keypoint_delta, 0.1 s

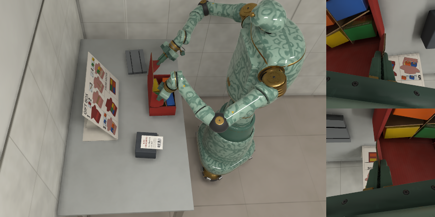R 44 1323 1228, -66 67 -34, 49 4 -87, 3. L 52 1311 962, -37 92 12, -38 -3 -92, 2. Base. Camera 2352, 5 83 56, 100 -5 0

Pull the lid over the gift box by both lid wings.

R515508480485493528482494517 L514505514489495484486496494
